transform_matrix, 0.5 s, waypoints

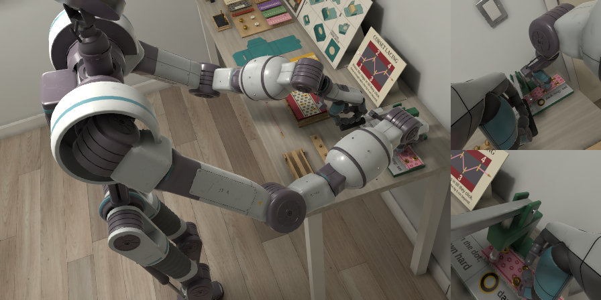R 860 -61 23, -6 11 -99, 93 36 -1, 1, tips 24 42 134, 27 72 136, 9 55 83. L 683 6 152, 2 -2 -100, -100 0 -2, 0, tips 24 -49 131, 28 -64 133, 9 -56 79. Base. Camera 189 -1028 1293, 6 69 -72, 95 -26 -17
right matrix: -0.353 0.934 -0.056 0.860 0.927 0.357 0.113 -0.061 0.125 -0.012 -0.992 0.023; gripper: 0.001; thumb: 0.024 0.042 0.134; index: 0.027 0.072 0.136; middle: 0.009 0.055 0.083
left matrix: 0.000 -1.000 0.016 0.683 -1.000 0.000 -0.017 0.006 0.017 -0.016 -1.000 0.152; gripper: 0.000; thumb: 0.024 -0.049 0.131; index: 0.028 -0.064 0.133; middle: 0.009 -0.056 0.079
base: 0.000 0.000 0.000

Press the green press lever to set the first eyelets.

right matrix: -0.353 0.934 -0.056 0.856 0.927 0.357 0.113 -0.061 0.125 -0.012 -0.992 0.023; gripper: 0.000; thumb: 0.024 0.046 0.132; index: 0.027 0.069 0.134; middle: 0.009 0.054 0.084
left matrix: 0.000 -1.000 0.005 0.693 -1.000 0.000 -0.008 0.007 0.008 -0.005 -1.000 0.199; thumb: 0.025 -0.054 0.131; index: 0.029 -0.060 0.133; middle: 0.009 -0.055 0.080
